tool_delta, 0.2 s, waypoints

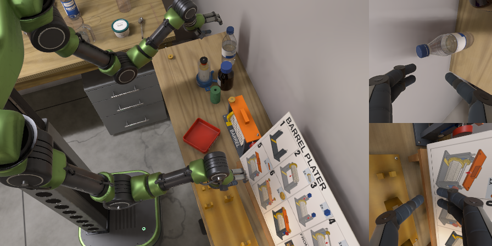R 114 1234 429, 62 77 18, 74 -64 21, 23, tips 0 -21 145, 12 20 146, -12 19 147. L 47 1116 1094, 70 60 38, -62 78 -7, 53, tips 0 36 145, 12 -34 147, -12 -34 147. Base. Camera 1356, -6 87 48, 100 7 0

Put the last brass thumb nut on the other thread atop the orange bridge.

R500500500499500501501t500499500i500501501m500501500 L473547498487504523501t500500500i500500500m500500500 B500500500
